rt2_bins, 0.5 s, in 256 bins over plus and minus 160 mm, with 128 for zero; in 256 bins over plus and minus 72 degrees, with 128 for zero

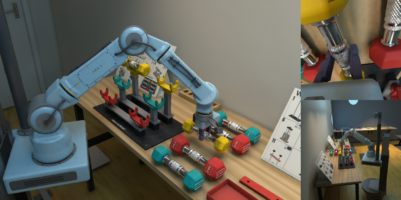R 638 -75 66, -1 -1 -100, -90 -44 1, 30. Base. Camera 234 -951 745, 19 86 -47, 97 -23 -2

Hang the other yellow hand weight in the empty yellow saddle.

0 123 138 222 128 128 127 253 128 128 128
